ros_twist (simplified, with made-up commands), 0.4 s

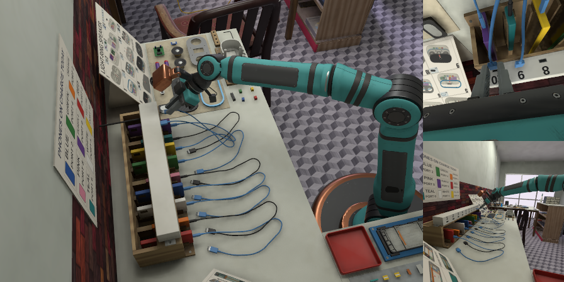R 709 -542 994, 70 -13 -70, 19 98 0, 15. Camera 889 310 1964, -21 -55 -81, -92 39 -3

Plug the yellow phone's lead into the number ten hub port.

twist: {linear: {x: 0.004, y: -0.001, z: 0.001}, angular: {x: 0.00, y: 0.00, z: 0.00}}
gripper: {position: 0.000}
